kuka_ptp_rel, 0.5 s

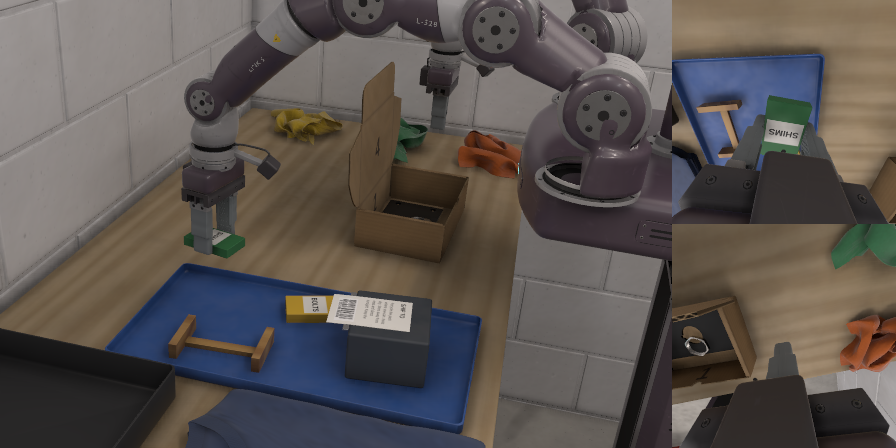R joints 39 28 28 100 -1 24 -37, 348 -422 948, 0 0 -100, -2 -100 0, 0. L joints 0 59 14 60 0 47 -10, 580 185 914, 0 0 -100, -18 -98 0, 49. Torso joints 781. Base. Camera 115 1182 1476, 24 -87 -44, -95 -29 6

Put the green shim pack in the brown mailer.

R: PTP_REL {A1 0.18, A2 -0.12, A3 0.06, A4 0.15, A5 0.14, A6 -0.13, A7 -0.31}
L: PTP_REL {A1 -2.41, A2 -8.59, A3 5.48, A4 10.37, A5 -0.11, A6 -7.23, A7 3.25}
L: GRIP(44.0)
